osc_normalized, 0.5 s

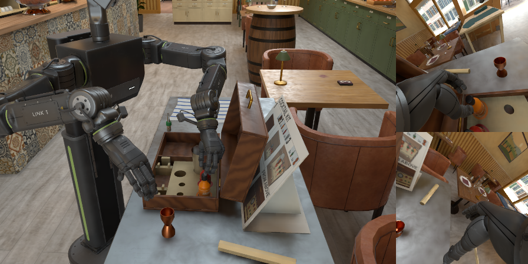R 574 -395 255, 0 0 -100, 100 0 0, 81, tips 13 -10 103, 18 89 104, 3 90 105, -11 90 102, -24 88 86. L 565 -102 137, -9 -17 -98, -86 52 -1, 35, tips 13 -15 105, 21 -62 105, 6 -63 105, -8 -35 49, -18 -34 45. Base. Camera 1035 -824 694, -50 74 -45, 83 56 -1

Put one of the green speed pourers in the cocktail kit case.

[-0.001, 0.005, 0.003, 0.000, 0.000, 0.000, -1.00, 0.000, 0.000, 0.000, 0.000, 0.000, 0.000, 0.000, 0.000, 0.000, 0.000, 0.000, 0.000, 0.000, 0.000, 0.000, -0.417, 0.712, 0.127, -0.042, 0.058, 0.048, -0.21, 0.000, 0.007, -0.001, -0.001, -0.010, -0.001, -0.003, -0.009, 0.000, 0.001, 0.002, 0.016, 0.000, 0.003, 0.006, 0.000, 0.000, 0.000]
